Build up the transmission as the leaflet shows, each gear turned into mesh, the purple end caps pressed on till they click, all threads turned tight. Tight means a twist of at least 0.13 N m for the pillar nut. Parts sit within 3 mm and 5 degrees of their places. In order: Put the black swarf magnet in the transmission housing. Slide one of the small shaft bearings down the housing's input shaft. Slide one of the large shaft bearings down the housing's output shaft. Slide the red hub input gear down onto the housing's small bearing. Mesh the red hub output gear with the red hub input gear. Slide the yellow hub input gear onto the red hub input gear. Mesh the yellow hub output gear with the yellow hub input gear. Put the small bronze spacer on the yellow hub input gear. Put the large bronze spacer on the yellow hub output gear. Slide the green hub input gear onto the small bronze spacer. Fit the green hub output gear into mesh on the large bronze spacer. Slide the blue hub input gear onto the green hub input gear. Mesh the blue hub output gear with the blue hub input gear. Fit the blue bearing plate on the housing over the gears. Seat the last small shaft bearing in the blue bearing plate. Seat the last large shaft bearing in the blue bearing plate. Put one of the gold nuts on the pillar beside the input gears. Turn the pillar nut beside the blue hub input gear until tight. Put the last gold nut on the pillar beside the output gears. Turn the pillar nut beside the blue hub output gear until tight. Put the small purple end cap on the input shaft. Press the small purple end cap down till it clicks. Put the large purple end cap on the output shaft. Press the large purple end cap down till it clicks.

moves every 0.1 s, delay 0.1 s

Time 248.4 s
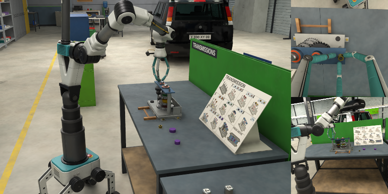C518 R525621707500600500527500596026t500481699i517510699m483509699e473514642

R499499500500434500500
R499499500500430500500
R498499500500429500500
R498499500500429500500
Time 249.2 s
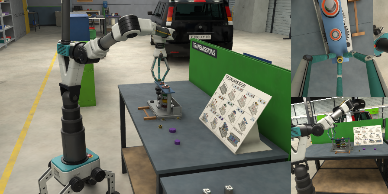C518 R525621707500600500407500538026t500481699i517510699m483510700e480531631

R498499500500429500500
R499499500500429500500m501500499
R499499500500429500500
R499499501500429500500
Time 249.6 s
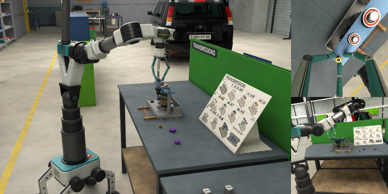C518 R524621707500600500409500460026t500481699i517510699m483510700e483539629

R498499501500429499500
R498499500500429500500
R498498500500428500500
R499498500500428500500
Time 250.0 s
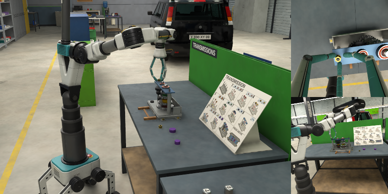C518 R524621707500600500465500406025t500481699i517510699m484510699e484544628

R499499500500429500500e505520496
R498499500500429500500
R498499500500429500500
R498498500500429500500
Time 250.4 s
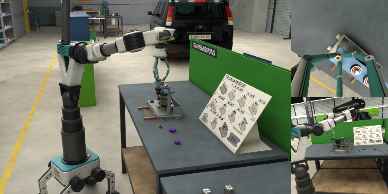C518 R525621707500600500544500410026t500480699i517510699m484510699e486549627

R499498500500429500500t500501500
R499499500500429500500t500505500i496498500m503498500
R499499501500428500500
R498499501500440500500t500500501i496498500m503498500
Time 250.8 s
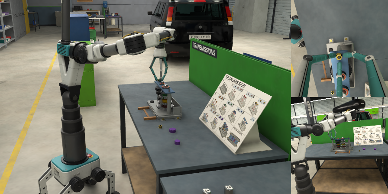C518 R525621707500600500598500479022t500483700i515509699m485509699e487553626

R499498500500462500500t500498500i496497500m503498500
Ri501499500m503498500
R498498500500495500500m503498501
Rm503498501
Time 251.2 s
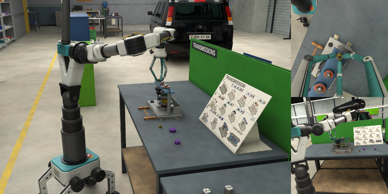C518 R525621707500600500598500522019t500482700i514510700m489506699e487553626

Rm504498500
Rm505497500
Rt500501499m502499499
Rt500508497i490493496m510494495
Rt500514496i483489493m517490492
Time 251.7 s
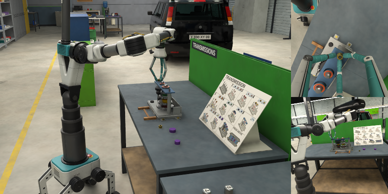C518 R525621707500600500597500522017t500482699i515510700m492505700e487553626

Rt500509498i487491495m514492494
Rt500504499i493493497m510495496
Rt500502499i496493498m508496497
R497497501t500501500i497494499m506497498
R497494501i498494499m505497498
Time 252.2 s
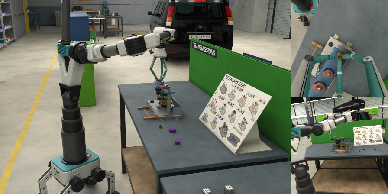C518 R525621707500600500598500522012t500486698i512509699m493504699e487553626

R497491501t500501500i498495499
R497488501i499495499m504497498
R497487501t500501500m504498498
R497486501
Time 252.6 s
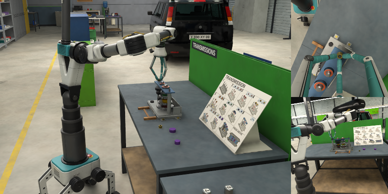C518 R525619707500600500598500522012t500486698i512509699m493504699e487552627

R498490500i497499499
R499493500m501499500
Rt500498501i502502501m497502502
Rt500503501i499499502m501500502
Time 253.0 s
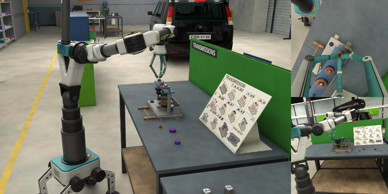C518 R524616707500600500598500522006t500486699i510506698m497502698e486551627

Ri498499501m502499501
Rt500505500i496498500
Rt500499500i502501500m492504500
Rt500492500i507504500m487507500
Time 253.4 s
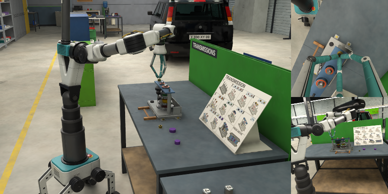C518 R524616707500600500598500522003t500490700i509505700m497502699e486551627

Rt500490500i509505500m487508500
hold
hold
hold
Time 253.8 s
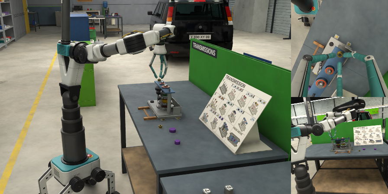C518 R524616707500600500598500522027t500480700i518510700m483510699e486551627

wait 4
R498503500
R498507500
R498511500
R499512500
R499509501
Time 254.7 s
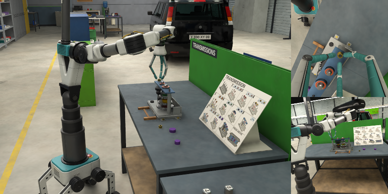C518 R524619707500600500597500522027t500480700i518510700m483510699e487552626

hold
hold
hold
hold
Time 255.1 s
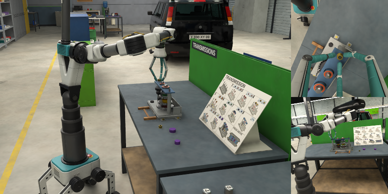C518 R524621707500600500598500522027t500480700i518510700m483510699e487553627

R498498500500479500500t500505500i495497500m504497500
R498498500500461500500
R498499500500461500500t500505500m504497500
R499499500500476500500t500505500i500500499m504497500
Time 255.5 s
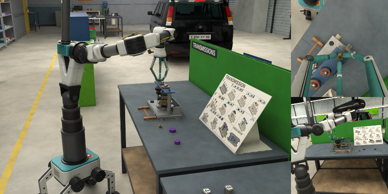C518 R524621707500600500586500550019t500485700i515509700m487508699e487553626

Rt500505500m504498500
Rt500505500m504498500
Rt500500499m504498500
Rt500499499m504497500
R499499500500512500500t500507498i494496499m505497498e501507499
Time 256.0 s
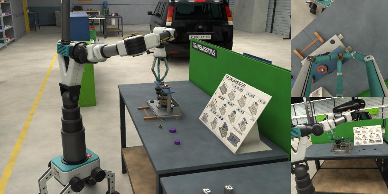C518 R524621707500600500582500557015t500488700i516510699m491505700e487553627

R498499500500533500500t500515496i486492495m513493494
R498499500500554500500t500517494i483490493m516491492
R499498501500566500500
R499498501500570499500t500517494i480490493m517488492
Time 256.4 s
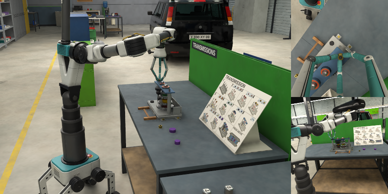C518 R524621707499600500595500532012t500489699i515508699m493505699e487554626

R500498501500571499500t500519493i478490491m519487490
R500498501500571499500t500521492i476489490m521486489
R501498500500571499500e499498500
R502498500500571499500t500521492
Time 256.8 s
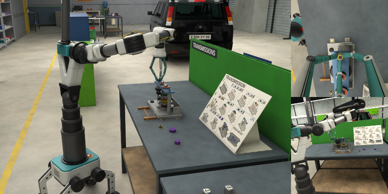C518 R524621707499600500589500455011t500489699i515507699m493504699e486551627

R502498500500572499500i477490491
R503498499500572499500
R503498499500572499500
R503498498500572499500i480489492
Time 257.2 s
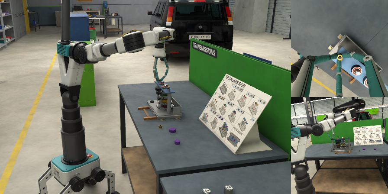C518 R523621708499600500520500402011t500488700i512507699m491503699e485548627

R502498497499572499500
R501498497499571500500i485487492m526490488
R501499496499571500500
R501498496499571500500i486486492m527491488
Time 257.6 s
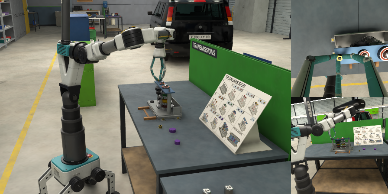C518 R524621708500600500452500412011t500488700i510509698m489501699e484544628

R501498496499572499500e495485503
R500498496499572499500i487485492e494483504
R500498496499572500500
R499498495499571500500i487483492m528490488
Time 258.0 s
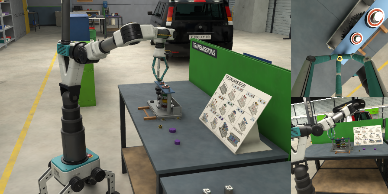C518 R524621708500600501404500473011t500489699i510509698m489503699e483539629

R499498496499571500500
R498498496499571500500
R498499496499571500500
R497499496499571500500
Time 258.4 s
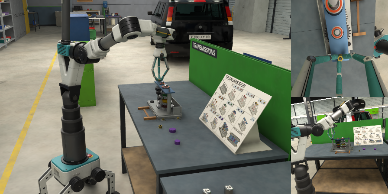C518 R525621708500600501414500551011t500490699i512509698m490505700e480531631

R497499496499571500500t499518493i483482491m526486487
R496498497500571500500
R496498497500571500500t499517493i480484490m524483487
R496498498500560501500t500509497i489492496m512491495
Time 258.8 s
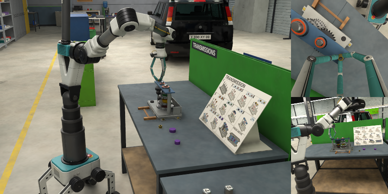C518 R525621708500600500477500597011t500491699i515507699m492508699e476521636

R496498498500538501500t500501500i499501500m499500500
R497499499t500499500i500502500m498500500
R497499500500505500500t500498500i500501500m498500500
R498499500t500498500i501501500m499500500
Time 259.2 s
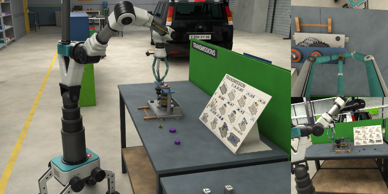C518 R525621707500600500529500596015t500490699i516509699m490509700e473515641

Rt500497500i502501500m498500500
Rt500493500i504503500m494502500
Ri503502500m494501500
Rt500496500i501501500m496500500
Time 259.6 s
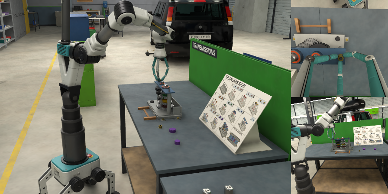C518 R524621707500600500530500596024t500484699i519511699m485510700e473514641

Rt500498500i498499500
Ri497498501
hold
R499499500500488500500i499499500
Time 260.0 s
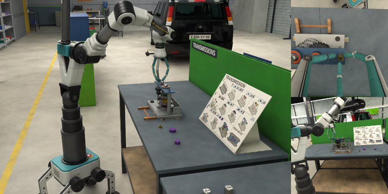C518 R524621707500600500529500596027t500481699i518510700m483510700e473514641

R499499500500467500500e510520487
R499499500500446500500
R499499500500435500500
R498499500500430500500
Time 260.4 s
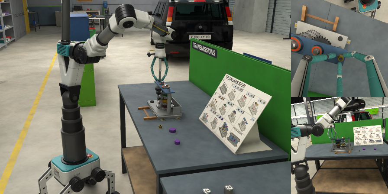C518 R524621707500600500492500600026t500481699i517509699m483510700e475518638

R498499501500429499500
R498499501500429499500
R499498501500429500500
R498498500500429500500
